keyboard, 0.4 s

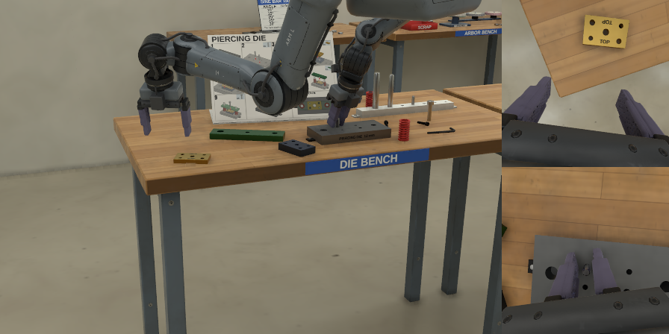R 249 521 1931, -22 92 32, 83 1 55, 24. L -213 449 1602, 6 97 24, 98 -1 -19, 94. Base. Camera 566, 0 32 95, 100 1 0

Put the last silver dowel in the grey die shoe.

R> d7 r30 s6
